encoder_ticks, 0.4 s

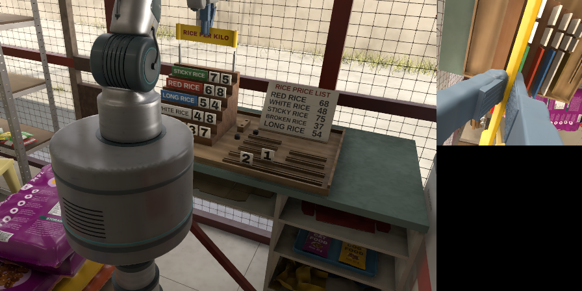R joints -9 32 77 1 71 -82, 641 94 372, -1 1 -100, -100 -1 1, 4. Torso joints 261. Base. Camera -620 -513 594, 82 35 -45, 41 -91 5
1951,2415,2924,2054,2858,1111,4,261,0,0,2048

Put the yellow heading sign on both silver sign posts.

1953,2441,2903,2054,2850,1109,0,261,0,0,2048
